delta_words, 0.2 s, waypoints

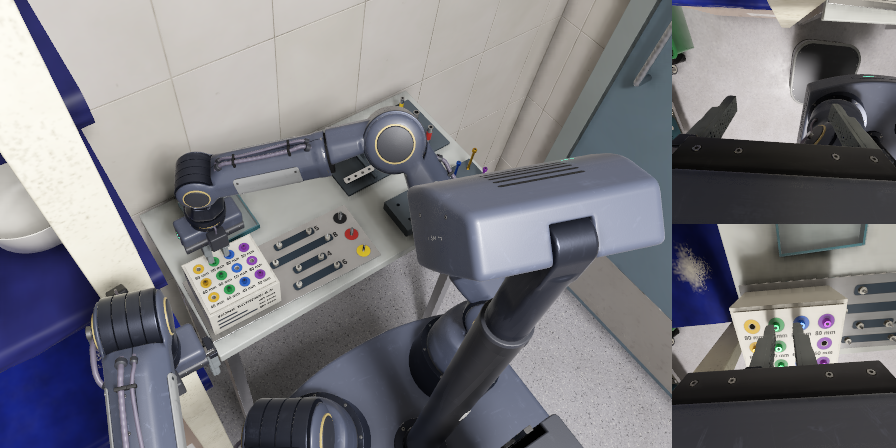R -188 964 552, 1 100 -1, 85 0 53, 20. L -195 821 252, 0 100 0, 86 0 52, 110. Base. Camera 1944, 3 84 54, 100 -4 0

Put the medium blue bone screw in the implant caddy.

R right 43 up 7 away 23 L right 0 tipaway 0
